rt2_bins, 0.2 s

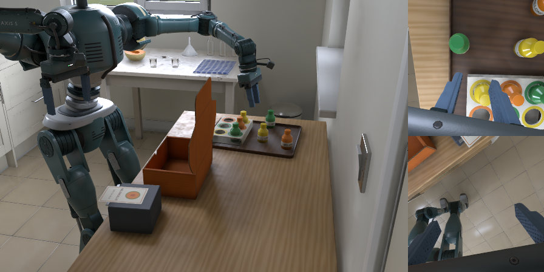R 336 -357 1139, 0 0 -100, 0 -100 0, 110. L 534 343 962, 23 1 -97, 8 -100 1, 40. Base. Camera 1224 -1067 1536, -50 76 -42, 84 54 -1

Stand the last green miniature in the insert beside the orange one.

0 128 128 128 128 128 128 0 151 148 128 128 128 128 162 128 128 128
